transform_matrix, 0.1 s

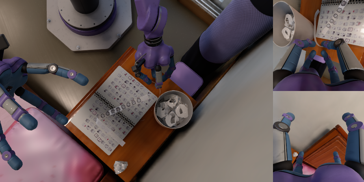R 691 -156 497, 85 52 -7, 52 -85 -4, 195, tips 0 -110 179, 109 0 179, 0 109 179, -109 0 179. L 619 148 68, 53 -10 -84, -18 -98 1, 34, tips 0 27 179, 26 0 179, 0 -26 178, -26 0 179. Camera 786 12 1050, -15 5 -99, 36 93 -1
right matrix: 0.079 0.520 0.851 0.691 0.005 -0.854 0.521 -0.156 0.997 -0.037 -0.070 0.497; gripper: 0.195; thumb: 0.000 -0.110 0.179; index: 0.109 0.000 0.179; middle: 0.000 0.109 0.179; ring: -0.109 0.000 0.179
left matrix: 0.826 -0.177 0.535 0.619 -0.144 -0.984 -0.103 0.148 0.545 0.008 -0.839 0.068; gripper: 0.034; thumb: 0.000 0.027 0.179; index: 0.026 0.000 0.179; middle: 0.000 -0.026 0.178; ring: -0.026 0.000 0.179

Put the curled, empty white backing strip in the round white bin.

right matrix: 0.079 0.520 0.851 0.692 0.004 -0.853 0.521 -0.156 0.997 -0.038 -0.069 0.497
left matrix: 0.825 -0.177 0.536 0.627 -0.149 -0.984 -0.097 0.150 0.545 0.000 -0.838 0.055; thumb: 0.000 0.026 0.178; index: 0.027 0.000 0.179; middle: 0.000 -0.027 0.179; ring: -0.027 0.000 0.179
